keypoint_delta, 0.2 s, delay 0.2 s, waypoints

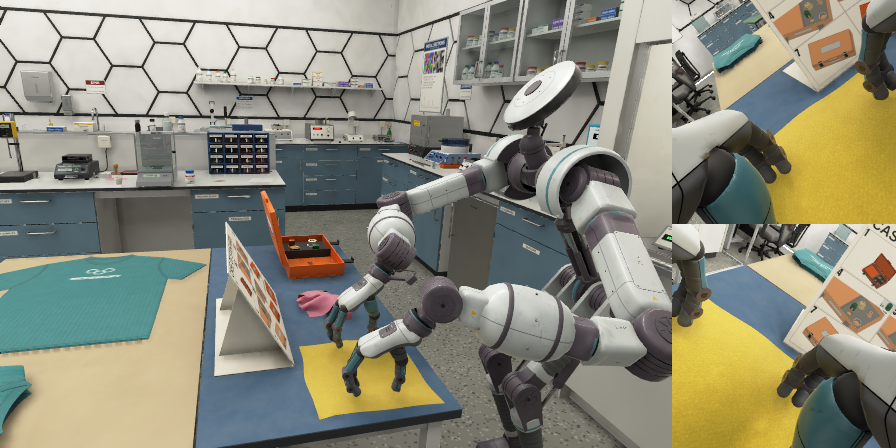R 66 608 1023, 0 100 -3, -95 -1 -31, 70, tips 21 13 153, 34 103 155, 9 103 154. L 106 610 827, -1 100 2, 100 1 9, 70, tips 21 -12 153, 34 -102 155, 9 -103 155. Base. Camera 1445, 1 28 96, 100 -3 0

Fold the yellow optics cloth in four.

R501505500503499501495499498t500499500i500500500m500501500 L500504499504500503496500501t500500500i500499500m500499500 B500499500
